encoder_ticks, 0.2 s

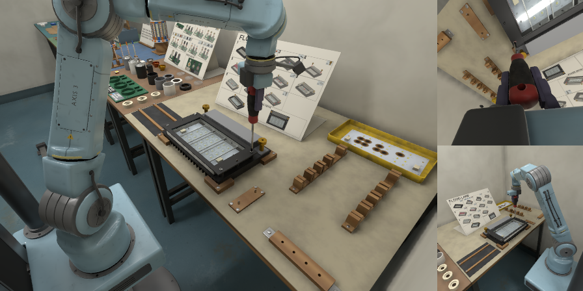R joints -32 24 -66 91 -7 94 134, 500 -119 215, 0 -1 -100, 32 95 -1, 31. Torso joints 337. Base. Camera 99 -479 499, 48 63 -61, 78 -63 -3
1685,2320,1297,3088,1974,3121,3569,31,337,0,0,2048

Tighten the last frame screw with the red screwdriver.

1638,2349,1214,3101,2005,3140,3759,25,337,0,0,2048
